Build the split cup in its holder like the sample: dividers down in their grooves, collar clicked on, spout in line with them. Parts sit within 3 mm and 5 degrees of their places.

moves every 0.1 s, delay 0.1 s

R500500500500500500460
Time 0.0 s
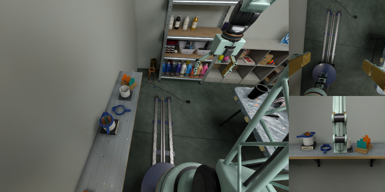C552 R611621393500600500600500492176e582455312

R495501502500499500460
R488502504500498500460
R474504508500495500460
R461505513500493500460
R452507517500491500460
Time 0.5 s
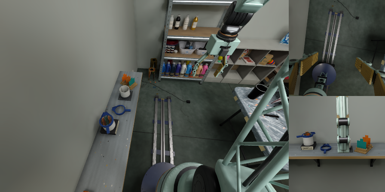C552 R601622397500600500600500498126e578456315

R448508518500490500460
R447508518500489501460
R446507518501489501460
R446508518501490502460
R447508517501490502500
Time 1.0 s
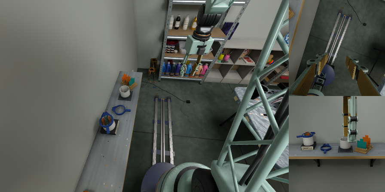C552 R574626406502600500599498516055e565459323

R447508518500490502500
R447508519500490502500
R446508519501490502500
R447508518501490502500
R447508517501489502500
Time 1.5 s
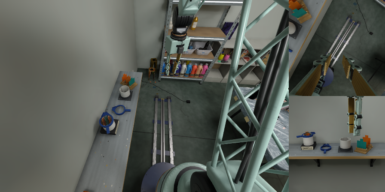C552 R546630415502600499594499534044e551464331

R447508518501489502500
R447508518501490502500
R447508518501490502500
R447508519500490501500
R447508518500490501500
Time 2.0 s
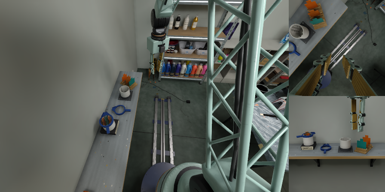C552 R519634424502600499586499551044e536471339

R446508518501490502500
R446509518501489502500
R447508518501489502500
R447508519501490502500
R450510517501490502500
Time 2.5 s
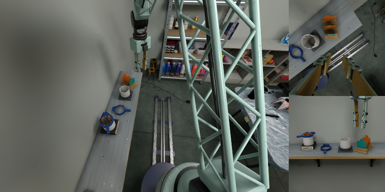C552 R488639434502600499574500567044e520481346

R452514517501490502500
R460521514501490502500
R470527511501490502500
R482530506502491502500
R490530504502493501500
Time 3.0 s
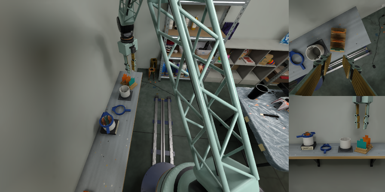C552 R472651439501600499561500579044e508493354

R497526501501495501500
R500522501
R502515500
R501510500501500501500
R500505500
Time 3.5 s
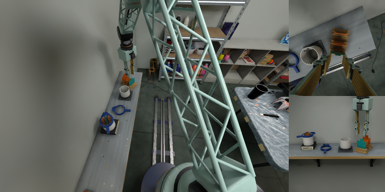C552 R472660440501600499559500581044e506499357

R500501500
hold
hold
R500501500
R501508501
R502515502
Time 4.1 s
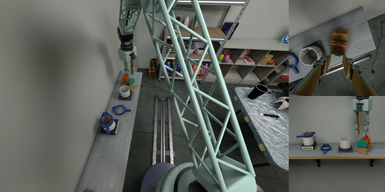C552 R471660440500600500559500581044e506499358

R502522503500501501500
R501523502
R501519501
R500511500501500500500
R500504499
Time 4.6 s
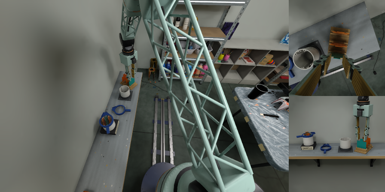C552 R472670441500600499559501580044e505505362

hold
hold
R500500500500500500473
hold
hold
hold
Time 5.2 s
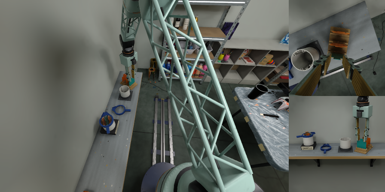C552 R472671440500600500559500580041e505505362

hold
hold
hold
hold
R500492500
R500483500
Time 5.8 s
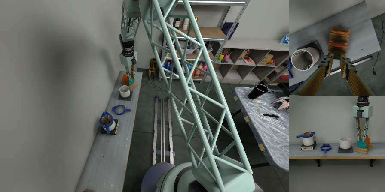C552 R472671440500600500559500580025e505504361

R501471500500502500500
R501465500500505500500
R500462500499511500500
R499462499499516500500
R498466497499518500500
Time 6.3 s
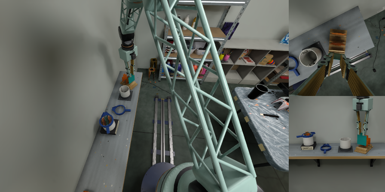C552 R472655440499600501568500573025e508494355

R497470493499519500500
R494476488499519499500
R492482483499519499500
R489488477499519499500
R487493472500519500500
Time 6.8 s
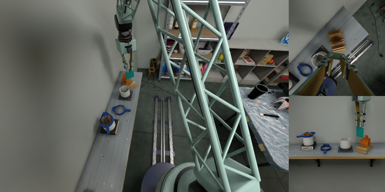C552 R470642435500600500589500546025e508486346

R485496468500519500500
R485499466499519500500
R484500466498518500500
R485503467498517500500
R487506472499517500500
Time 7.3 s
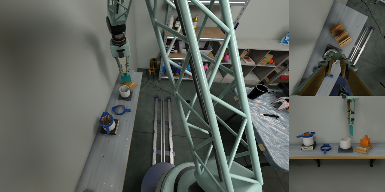C552 R462640418500600501599500513025e504479337

R490510478499517501500
R494514488498513501500
R498515495499508500500
R500512500499503500500
R500507500
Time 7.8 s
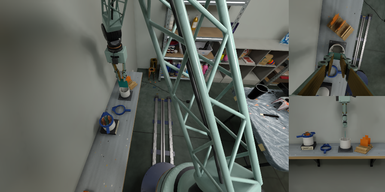C552 R458647410501600500600499491025e500481336

R500502500
R500501500
hold
hold
R500502501
R500504501
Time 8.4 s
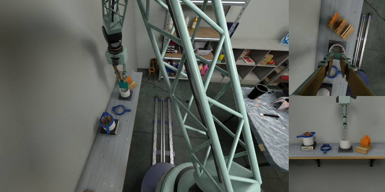C552 R458648410500600500600500491025e500481337

R500508501
R500510500
R500515500
R500519500
R500525500
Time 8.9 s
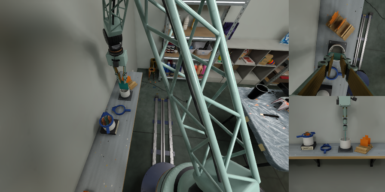C552 R458653410500600499600500491025e499485340

R500528500
R500529500
R500526500
R500520499
R500515500
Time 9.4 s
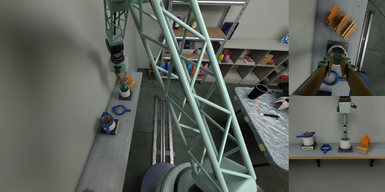C552 R458667410500600499600499491025e495492346

R500508500
R500505500
hold
hold
hold
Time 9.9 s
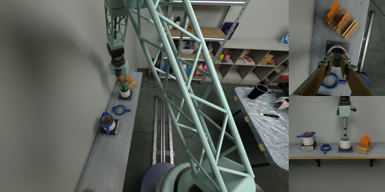C552 R458670410500600500600500491025e495493347

R500501500500500500519
hold
hold
hold
hold
hold
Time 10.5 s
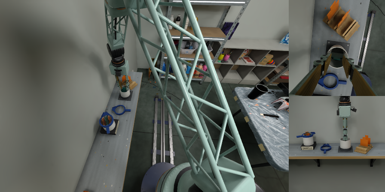C552 R458671410500600500600500491044e495493347

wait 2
R500491500
R500482500500499500500
R501472500500494500500
R501469502500487500500
R501472507500483500500
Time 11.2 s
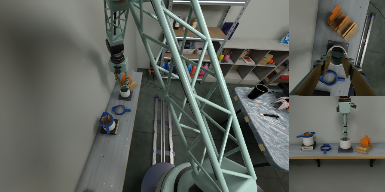C552 R458661411500600500600500500044e497488343

R502479513500481500500
R503490522500480500500
R504496529500480500500
R504500533501480501500
R505500534502480501500
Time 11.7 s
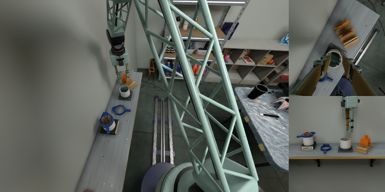C552 R460655424499600500592501538044e501489346

R505500533502480501500
R504501534502480501500
R505501535502481501500
R506501534503482501500
R504505531503481501500
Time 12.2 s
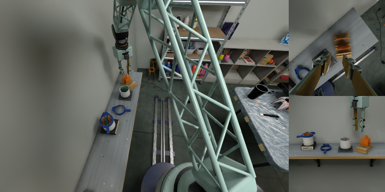C552 R463655441497600502574501568044e503497355

R503508525502482501500
R501512515502486501500
R500513507502491501500
R500511501502496500500
R500508500
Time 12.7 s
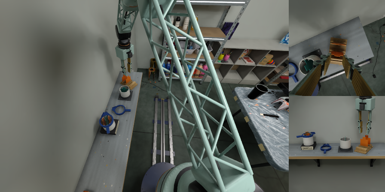C552 R463660447496600502560501580044e504503360

R500504499
hold
hold
hold
R499506501
R499513501
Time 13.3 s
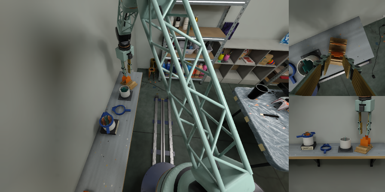C552 R463662447496600503560500580044e503504361

R499519501
R500520500
R500516500
R499511501
hold
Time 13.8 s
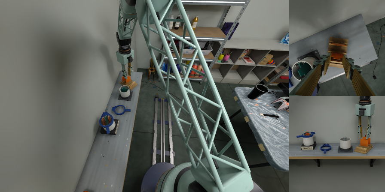C552 R463670447496600503560500580044e502509363

R500501500
R501500500500499500473
hold
R500500500500500500500
hold
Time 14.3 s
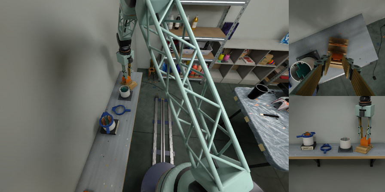C552 R463671448496600503559500581028e502509364

hold
hold
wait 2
R500492500
R500483499
R501472499500502500500
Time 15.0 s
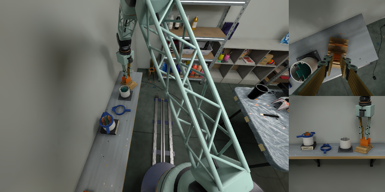C552 R463669447496600503559500580025e503507362

R501467499500504500500
R501464500499510500500
R500463499498516500500
R499466497498519500500
R499470494499519500500
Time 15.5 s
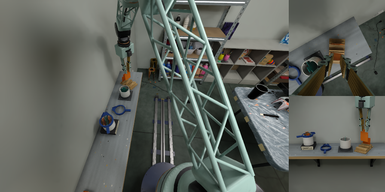C552 R463651447496600503573501569025e505497356

R498476488499519500500
R498481483499519500500
R497487477498519499500
R496492472498519499500
R495496468497519499500
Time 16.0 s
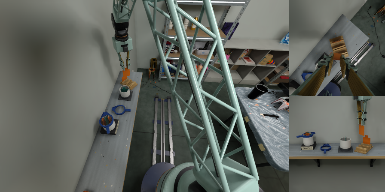C552 R462641439497600504592501540025e505488347

R495498464497519499500
R495500463497518499500
R495502464498517498500
R496506470498517499500
R496511477497517499500
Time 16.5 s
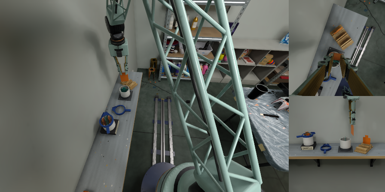C552 R459641420499600502600500508025e503481338

R499514487497513500500
R500515495498508500500
R500512499
R500508500500501500500
R500503500
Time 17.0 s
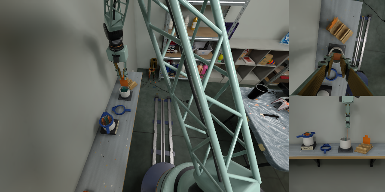C552 R459647415500600500600500491025e501483340

hold
hold
R500502500
R500504500
R499507500
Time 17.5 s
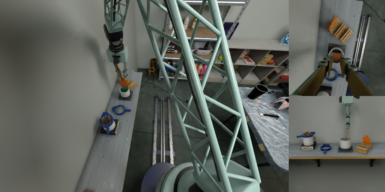C552 R459648416500600500600500491025e501483340

R500509500
R500514500
R500519500
R500525500
R500529500
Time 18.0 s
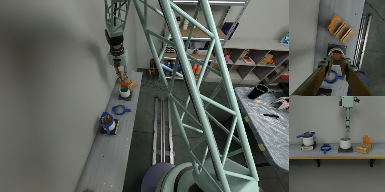C552 R459657416500600500600500491025e499488344

R500529500
R500526500
R500520500
R500515500
R500509500
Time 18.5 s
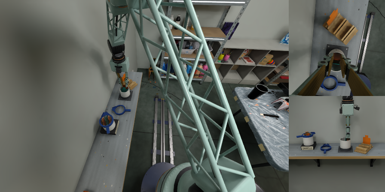C552 R459669416500600500600500491025e496495349

R500505500
R500501500
hold
hold
R500501500500500500519
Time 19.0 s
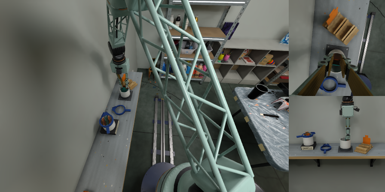C552 R459670416500600500600500491025e496495349

hold
hold
hold
hold
hold
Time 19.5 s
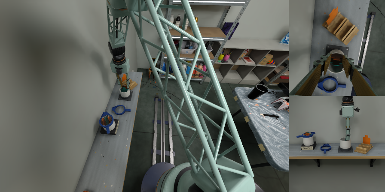C552 R459670416500600500600500491044e496495349

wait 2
R500491500
R500482500500499500500
R500472500500493500500
R500470502500487500500
R499473508500482500500
